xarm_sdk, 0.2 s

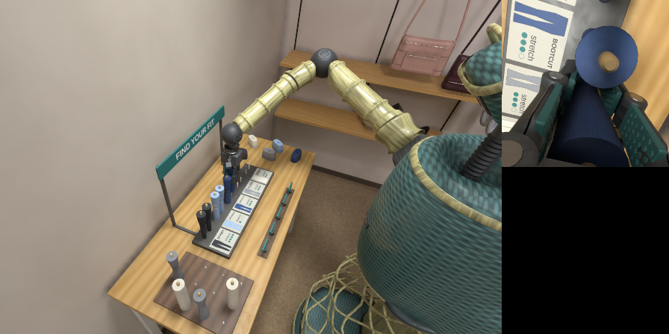R 738 -197 146, 1 4 -100, 100 -8 1, 24. Camera 413 579 963, 21 -71 -67, -95 -32 4
arm.set_servo_cartesian([737.7, -196.7, 146.1, 179.6, -2.3, 85.5])
arm.set_gripper_position(184)

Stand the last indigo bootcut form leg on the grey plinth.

arm.set_servo_cartesian([738.0, -197.2, 144.7, 179.7, -2.3, 85.5])
arm.set_gripper_position(106)
